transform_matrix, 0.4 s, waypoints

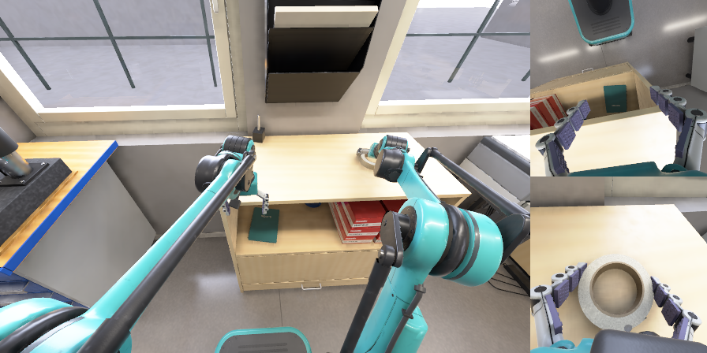R 729 -511 426, 66 -32 -68, -43 -90 0, 108. L 468 38 418, 2 0 -100, 1 100 0, 108. Camera 56 -6 967, 73 -3 -69, -5 -100 0
right matrix: 0.612 -0.431 0.663 0.729 -0.292 -0.903 -0.317 -0.511 0.735 0.000 -0.678 0.426; gripper: 0.108
left matrix: -1.000 0.011 0.022 0.468 0.011 1.000 -0.004 0.038 -0.022 -0.004 -1.000 0.418; gripper: 0.108

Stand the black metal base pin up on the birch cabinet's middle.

right matrix: 0.614 -0.427 0.664 0.688 -0.290 -0.904 -0.313 -0.497 0.734 0.000 -0.680 0.476; gripper: 0.116
left matrix: -0.921 0.184 0.342 0.591 0.145 0.980 -0.138 0.031 -0.361 -0.078 -0.929 0.463; gripper: 0.047
